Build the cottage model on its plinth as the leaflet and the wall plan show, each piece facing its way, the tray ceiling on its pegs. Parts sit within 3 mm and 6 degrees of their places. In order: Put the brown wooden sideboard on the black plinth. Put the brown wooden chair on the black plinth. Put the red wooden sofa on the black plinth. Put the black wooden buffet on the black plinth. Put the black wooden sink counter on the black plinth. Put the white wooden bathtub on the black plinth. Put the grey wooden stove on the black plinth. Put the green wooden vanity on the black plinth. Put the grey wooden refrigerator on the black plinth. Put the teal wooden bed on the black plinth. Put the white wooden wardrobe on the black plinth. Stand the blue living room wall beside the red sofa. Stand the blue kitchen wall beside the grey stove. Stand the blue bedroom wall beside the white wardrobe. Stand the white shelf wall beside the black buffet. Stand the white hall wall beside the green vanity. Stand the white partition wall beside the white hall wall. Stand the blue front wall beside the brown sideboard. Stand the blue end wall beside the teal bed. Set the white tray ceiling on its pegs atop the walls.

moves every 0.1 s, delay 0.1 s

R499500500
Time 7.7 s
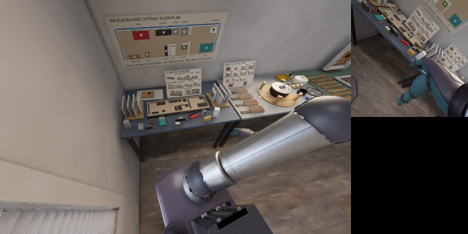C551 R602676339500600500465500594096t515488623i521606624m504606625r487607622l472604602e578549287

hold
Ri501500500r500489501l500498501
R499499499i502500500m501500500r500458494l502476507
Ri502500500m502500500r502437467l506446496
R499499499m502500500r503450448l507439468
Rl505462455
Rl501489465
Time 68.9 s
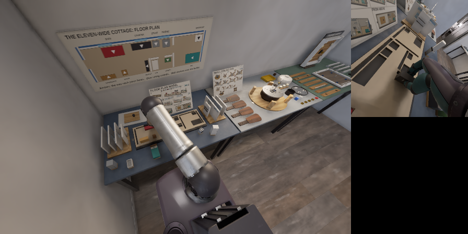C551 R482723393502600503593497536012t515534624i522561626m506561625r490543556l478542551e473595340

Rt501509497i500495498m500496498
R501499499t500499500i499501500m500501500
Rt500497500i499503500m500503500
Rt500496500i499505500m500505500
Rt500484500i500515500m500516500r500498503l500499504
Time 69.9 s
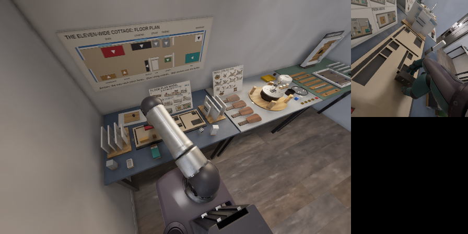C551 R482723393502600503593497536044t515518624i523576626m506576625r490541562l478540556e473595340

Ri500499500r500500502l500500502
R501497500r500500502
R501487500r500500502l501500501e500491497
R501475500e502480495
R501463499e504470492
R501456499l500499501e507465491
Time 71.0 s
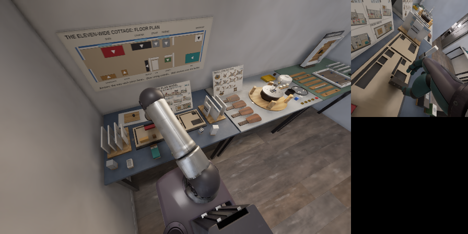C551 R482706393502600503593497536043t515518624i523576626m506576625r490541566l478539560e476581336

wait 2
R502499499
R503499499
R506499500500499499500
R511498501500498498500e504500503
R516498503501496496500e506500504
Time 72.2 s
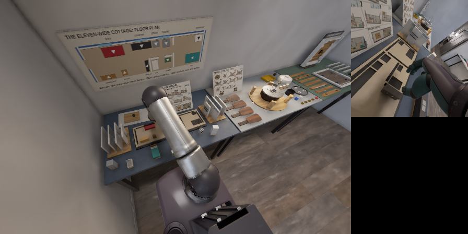C551 R491704395510599504589489543043t515518624i523576626m506576625r490541566l478539560e479579337

R538496506501484489500e516498509
R536496505501482489500e518497509
R535497504500480490500e520497510
R532498503500479490500e521497510
R529499501499477491500e523496510
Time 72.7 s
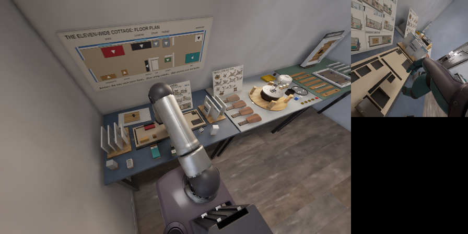C551 R506703398524597509575476561043t515518624i523576626m506576625r490541566l478539560e486578341

R524501498498476492500e524496509
R519503494496474494500e525496509
R514505490495473496500e525496508
R509507486494472497500e526495508
R504509481494472499500e526496507
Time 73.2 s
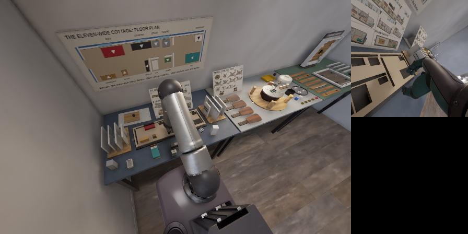C551 R515703397530594515548472583043t515518624i523576626m506576625r490541566l478539560e495576344

R499510476493472501500e526496506
R494510472492473503500e526496505
R491510468491473504500e526495504
R488509464491474506500e525496504
R486508461491475507500
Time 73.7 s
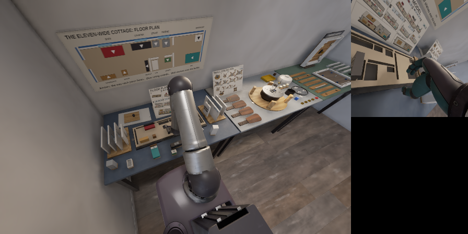C551 R514707389523596515514481597043t515518624i523576626m506576625r490541566l478539560e505575346

R484507459491477507500
R484505459491479507500e521497502
R484504460491481508500e519497501
R485502462492483508500e519497501
R486501464493485507500e517498501
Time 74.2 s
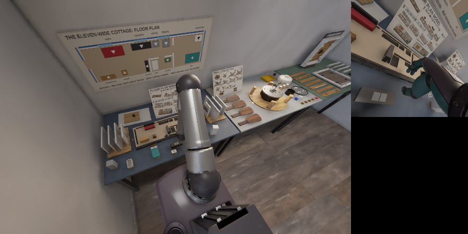C551 R507710372510599508482494598043t515518624i523576626m506576625r490541566l478539560e514573347

R488499468494487506500e514498500
R490499473495489505500e511498500
R492499478496491505500e509498500
R495499484497494504500e507499500
R497499490e504499500
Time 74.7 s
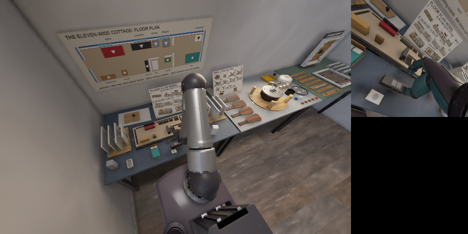C551 R502710361502600502467499595043t515518624i523576626m506576625r490541566l478539560e518572347

R499499495499498501500e503499500
hold
hold
hold
R500510499
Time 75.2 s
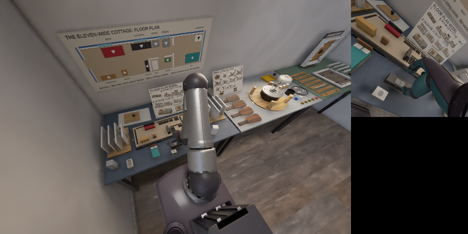C551 R501710359500600500464500593043t515518624i523576626m506576625r490541566l478539560e519572347

R500518498499500500500
R501519498
hold
hold
hold
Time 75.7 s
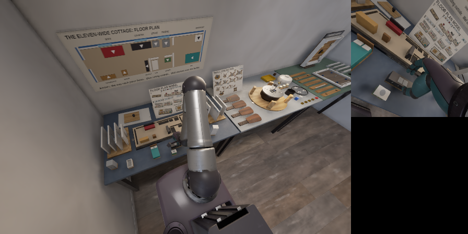C551 R501715358500600499464501593043t515518624i523576626m506576625r490541566l478539560e519577350

hold
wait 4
R500507500501501500500
R500515500
R500524500
R501528500
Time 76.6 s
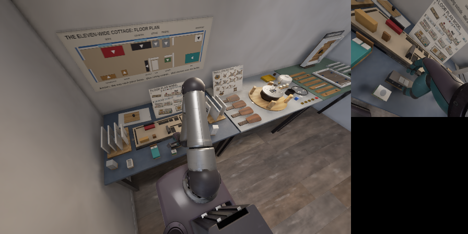C551 R501719358500600500465500594043t515518624i523576626m506576625r490541566l478539560e518582352

R501527500
R501522499
R500514499
hold
hold
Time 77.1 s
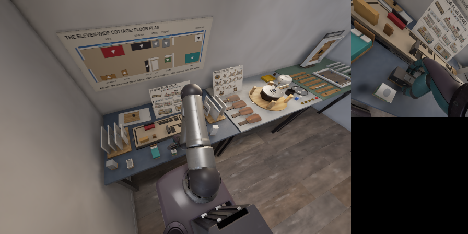C551 R501727359500600500465500594043t515518624i523576626m506576625r490541566l478539560e518591355

hold
hold
Rt500505500i500494500m500495500
hold
Rt500505500i500494500m500495500
Rt500504500i500493500m500495500
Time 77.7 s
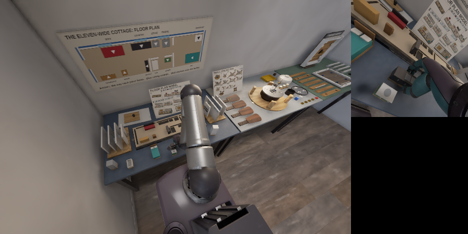C551 R501727359500600500465500594034t515522624i523570626m506572625r490541566l478539560e518591355

Rt500504500i500494500m500495500
Rt500504500i500493499m500495500
Rt500499500i500499499m500495500
Rt500501500i500497499m500499500
Rt501515497i499492498m500495498r500500499l500500498
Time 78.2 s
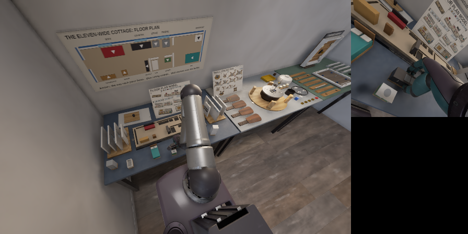C551 R501727359500600500465500594028t515522625i524565626m506566626r490541566l478539560e518591355

Rt503529491i498486496m499490495r500500497l501500497
Rt504537486i497481494m499485493
Rt504535486i497481493r500500497l501501497
R501495500t504535486i498480493m500484493r500500497
R501489500l501500498
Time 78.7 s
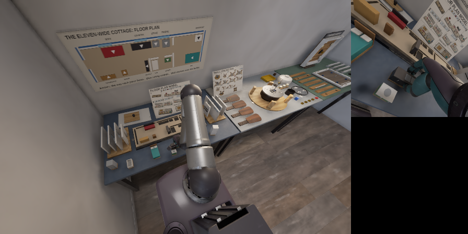C551 R501727359500600500465500594024t515526624i523565626m506565625r490541562l479540556e518591355

R500475502r500500497l500500498
R497459506499500501500
R492447517498500501500r500501497l500500498
R485442530497500500500
R477447544497500500500r500501498l500501498
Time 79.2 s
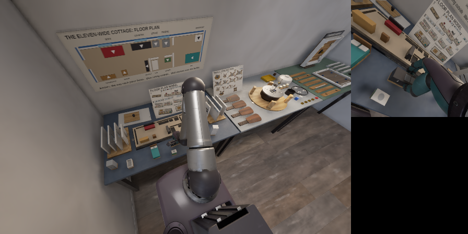C551 R500715362499600499465501594024t515526624i525564626m507565625r490541558l479540553e518579351

R470457557496500500500
R465470566495500500500
R463481572495500501500t505535486r499501499l500501499
R462490574495499501500
R462496575495499501500
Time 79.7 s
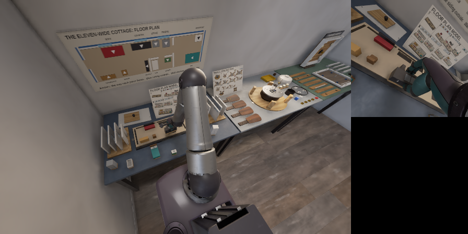C551 R488702385499600493465507593024t515526624i525564626m507565625r490542556l478541551e515564342

R462503574495499500500
R463511571496500500500
R468521561497500500500
R476530547498500501500
R484533531498500501500
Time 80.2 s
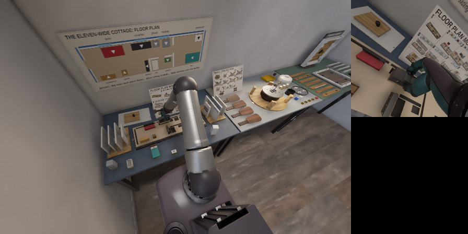C551 R473707414499599485464513592024t515526624i525564626m507565625r490542556l478542551e509581350

R492529517
R497520507
R500511502
hold
hold
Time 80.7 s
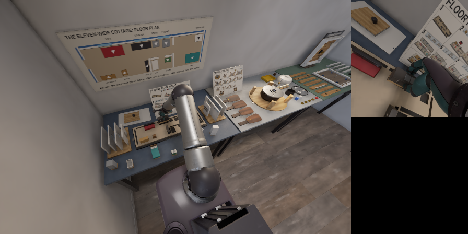C551 R470715419499599484464514592024t515526624i525564626m507565625r490542556l478542551e508590353

Rt506535486r500501500
hold
hold
hold
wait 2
R500503500500501499500
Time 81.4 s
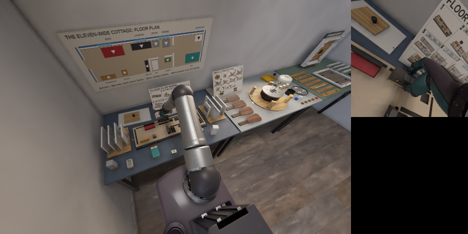C551 R470715419499599485464514592024t516526624i525564626m507565625r490543556l478542551e508590353

R500506500499502499500
R500509500499503499500
R500509501499503499500
R501508500
R501508500
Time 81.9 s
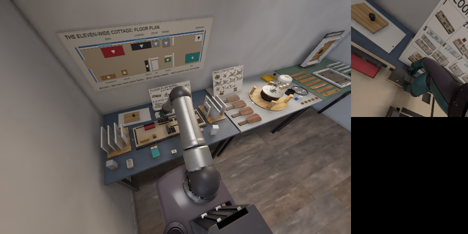C551 R470718419499599484467515593024t516526624i525564626m507565625r490543556l478542551e505592353

R501505501
R502502503
R502502501503500500500
R501504497506501500500
R500507492510501500500
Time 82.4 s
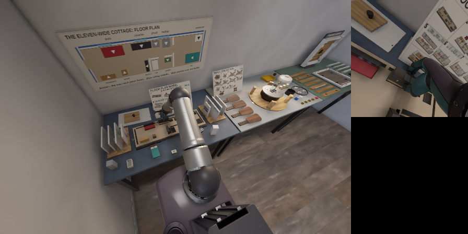C551 R471720420500599484468515593024t516526624i525564626m507565625r490543556l478542551e504595354

R499508490514501499500
R500508492512500499500
R500506495
hold
hold
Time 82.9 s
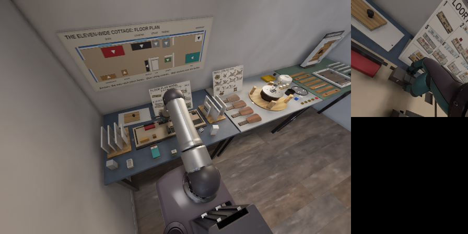C551 R470723418501600498468502595024t516526624i525564626m507565625r490543556l478542551e497595352

hold
hold
Rt503519495i498490497m499492497
Rt500499500i500499500m500499500
Rt500498500i500502500m500502500
Rt500497500i500504500m500504500
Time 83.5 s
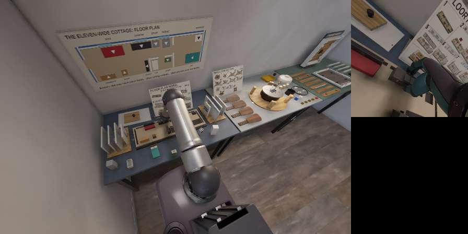C551 R470723418501600499468502595027t516523625i525565626m507565625r490543556l478542551e497595352

Rt500492499i500512499m500511499r500499502l500499501
Rt500480499i499523499m500521500r500500504l501497503
R501499499t499481499i499522499m499521500r500499504l501498505
Rt499488500i499514500r500499503
Ri499504500r500497504l500500502
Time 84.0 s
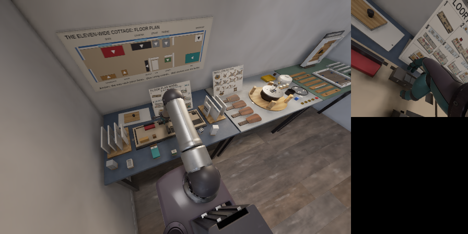C551 R470723418501600498468502595069t515504624i524589625m507588625r490542560l479539555e497595352

Rm500501500r500498504l500501503
Rl500500504
Rr500500502l500500502
R501495499r500500502l500500501
R501488499l501500501
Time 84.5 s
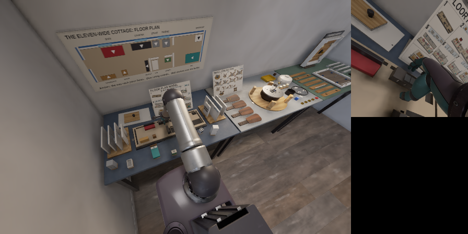C551 R470723418501600498468502595073t515502624i524591625m506591625r490540565l478539559e497595352

R500478497
R497467494
R491466484
R482473468
R472484452
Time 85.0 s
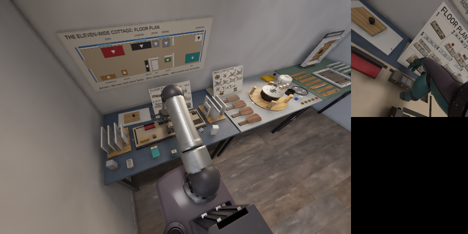C551 R468713414500600499468501595073t515502624i524591625m506591625r490540566l479539560e494585347

R464493439500499500500
R460498432
R458500427500499500500
R457501426
R457501425500499500500
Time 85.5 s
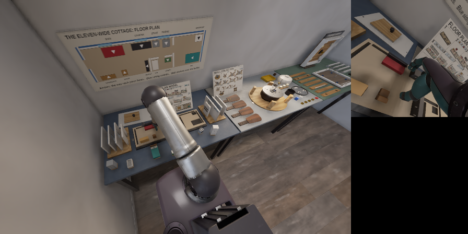C551 R452712388500600499467501594073t515502624i524591625m506591625r490540566l479539560e474578332

R458502426501499500500
R458502426
R458502426501499500500
R458502426500499500500
R458501426
